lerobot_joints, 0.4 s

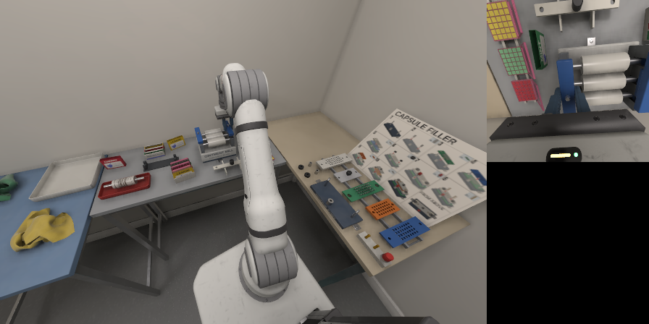R joints 15 37 76 0 66 -6, 668 -161 137, 1 0 -100, 16 99 0, 24. Torso joints 452. Camera -6 112 634, 61 -33 -72, -47 -88 0
{"j1.pos": 14.8, "j2.pos": 36.9, "j3.pos": 75.9, "j4.pos": 0.1, "j5.pos": 66.5, "j6.pos": -5.9, "grip.pos": 22, "t1.pos": 451.9}

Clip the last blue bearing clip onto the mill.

{"j1.pos": 15.1, "j2.pos": 37.4, "j3.pos": 76.1, "j4.pos": 0.1, "j5.pos": 65.9, "j6.pos": -6.2, "grip.pos": 1, "t1.pos": 451.8}
